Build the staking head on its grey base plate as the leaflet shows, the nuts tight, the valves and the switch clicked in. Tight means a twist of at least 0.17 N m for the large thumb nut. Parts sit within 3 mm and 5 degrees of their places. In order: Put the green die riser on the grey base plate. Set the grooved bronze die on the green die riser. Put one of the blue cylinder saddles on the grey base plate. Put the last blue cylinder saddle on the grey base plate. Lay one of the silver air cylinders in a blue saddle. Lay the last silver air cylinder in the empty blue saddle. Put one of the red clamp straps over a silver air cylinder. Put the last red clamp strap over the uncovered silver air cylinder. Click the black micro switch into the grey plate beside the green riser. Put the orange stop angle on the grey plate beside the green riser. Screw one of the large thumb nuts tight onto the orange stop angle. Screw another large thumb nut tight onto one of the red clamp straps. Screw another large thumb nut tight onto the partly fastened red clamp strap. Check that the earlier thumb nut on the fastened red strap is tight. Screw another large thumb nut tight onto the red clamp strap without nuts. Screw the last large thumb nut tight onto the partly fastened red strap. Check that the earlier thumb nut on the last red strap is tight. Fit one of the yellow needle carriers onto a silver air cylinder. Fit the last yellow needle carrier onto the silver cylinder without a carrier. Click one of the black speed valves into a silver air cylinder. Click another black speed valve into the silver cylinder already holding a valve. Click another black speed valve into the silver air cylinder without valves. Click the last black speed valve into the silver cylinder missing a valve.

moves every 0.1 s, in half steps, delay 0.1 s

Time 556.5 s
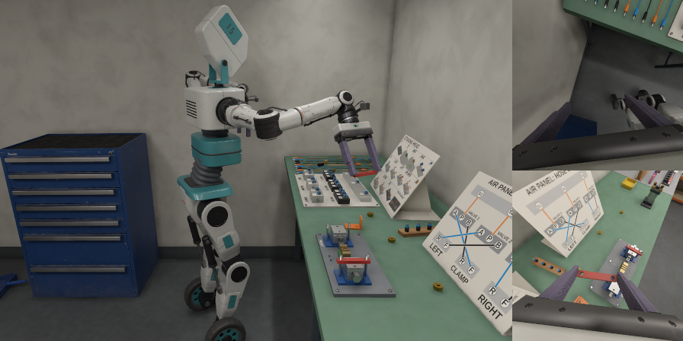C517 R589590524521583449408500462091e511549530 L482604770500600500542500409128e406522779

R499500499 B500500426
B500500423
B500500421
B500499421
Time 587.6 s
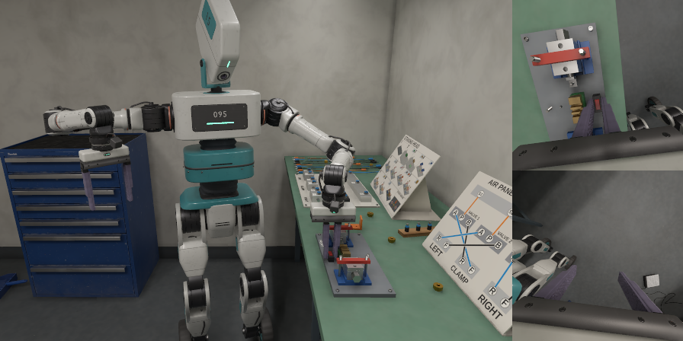C517 R390603497500600500423500436100e333547544 L558648493500600500400500501019e579582565

hold
hold
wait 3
L500480500e499500499
L503454503500498500500
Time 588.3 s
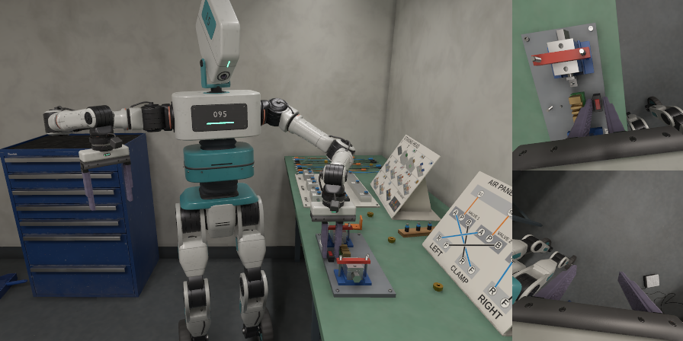C517 R390603497500600500423500436100e333547544 L558648493500600500400500501026e579582565

L512432519500488500500
L527422541500472500532
L544436568500454500500
L558460591501438501500
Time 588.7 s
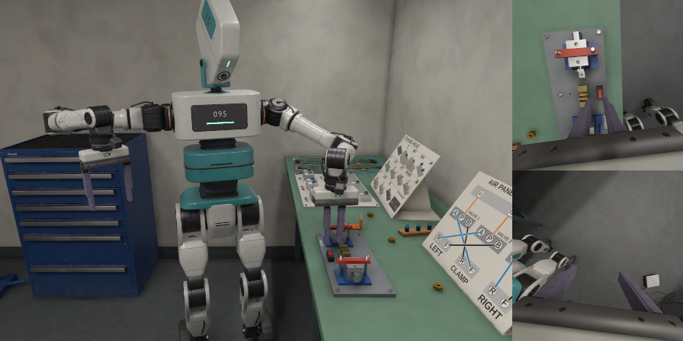C517 R390604497500600500423500436100e333547544 L561634497500600499400500491026e583578569

L563482603501430501500
L566494605501428501500
L567500607501428501500
L567502604501428501500
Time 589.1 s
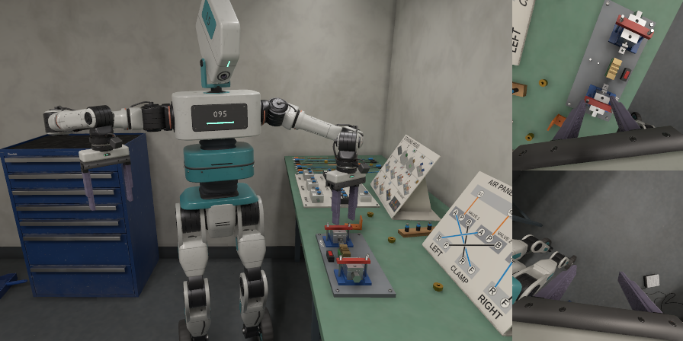C517 R390603497500600500423500436100e333547544 L575628519500600499417500444058e594572591

L566506603503430500500
L562510598503432500500
L552514585500442500500
L544518568500454500500
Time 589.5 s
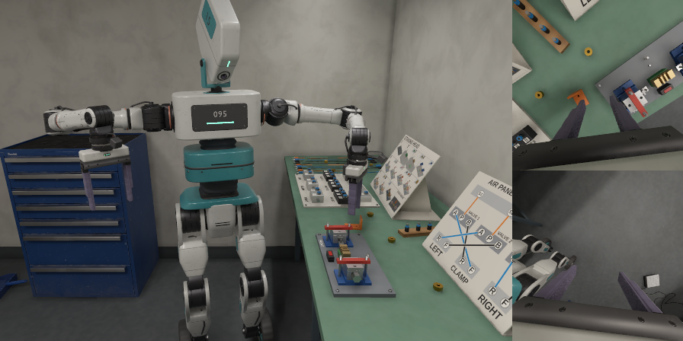C517 R390603497500600500423500436100e333547544 L589630541500600500458500409058e598554616

L528522545501470501500
L518520525501482501500
L508512512
hold
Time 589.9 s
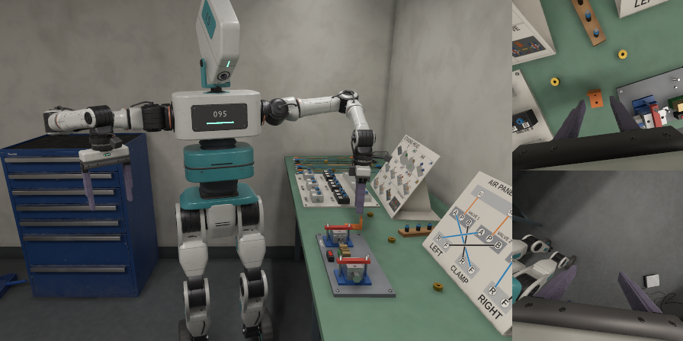C517 R390603497500600500423500436100e333547544 L596634552499600500483500402058e596541623

hold
hold
hold
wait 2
L501514501
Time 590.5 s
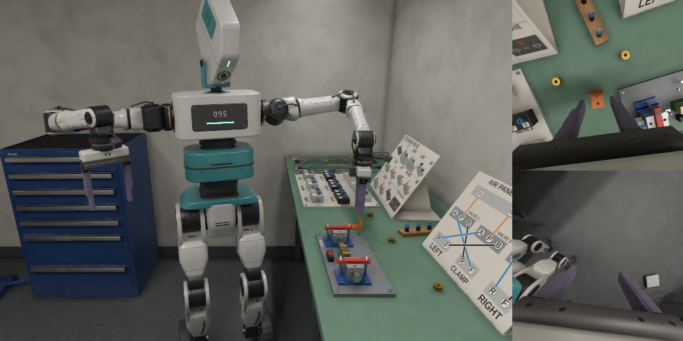C517 R390603497500600500423500436100e333547544 L596634552500600500483500401058e596541623

L501530504
L501544504
L500552503
L500554500
